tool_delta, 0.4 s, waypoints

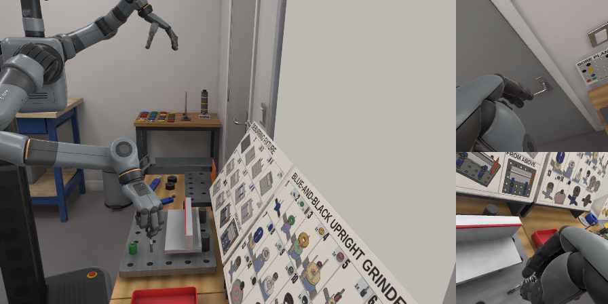R -189 490 759, 0 100 -1, 71 -1 -71, 5, tips 17 36 123, 24 58 125, 6 57 125, -14 42 56. L -281 28 1434, 0 100 0, -91 0 -42, 96, tips 17 13 122, 29 -106 123, 6 -107 125, -18 -107 121. Base. Camera 1412, 1 32 95, 100 -4 0

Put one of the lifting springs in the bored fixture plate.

R500499510500500500495t501510497i500495498m500495498r500500501 L500500500500500500500 B500500500
